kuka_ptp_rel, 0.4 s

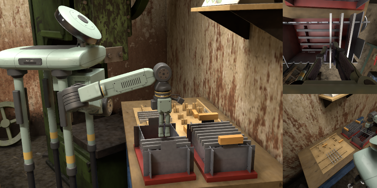R joints 91 109 -71 101 -67 103 -4, 597 -268 163, 1 0 -100, 36 -93 0, 15. Torso joints 611. Base. Camera 775 -1408 630, -22 94 -26, 98 22 -3

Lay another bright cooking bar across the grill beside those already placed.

PTP_REL {A1 -4.59, A2 1.92, A3 6.06, A4 2.99, A5 4.72, A6 3.41, A7 10.89}
GRIP(21.0)
